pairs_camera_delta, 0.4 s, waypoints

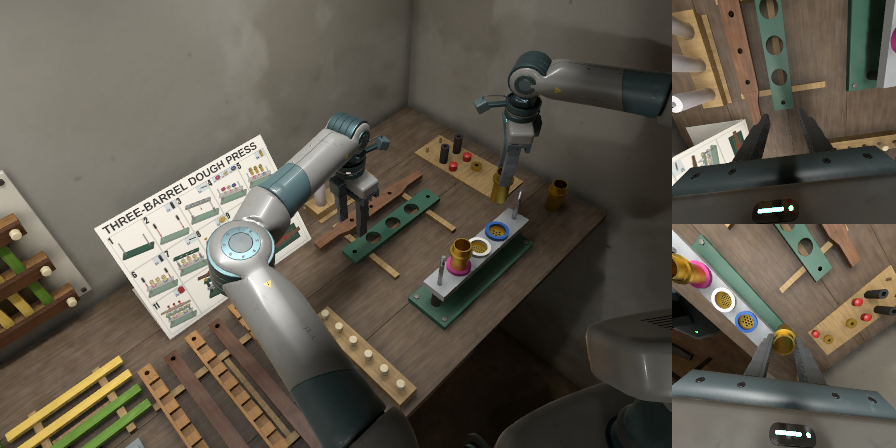R 388 -115 1150, 6 66 75, 15 -75 65, 37. L 38 -2 1151, 6 67 74, 66 53 -53, 53. Base. Camera 997, -6 -66 -75

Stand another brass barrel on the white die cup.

R: position x=-60 y=+72 z=-68 rotation rx=+1.5 ry=+19.0 rz=+21.6 grip=-37 | L: position x=+0 y=+0 z=+0
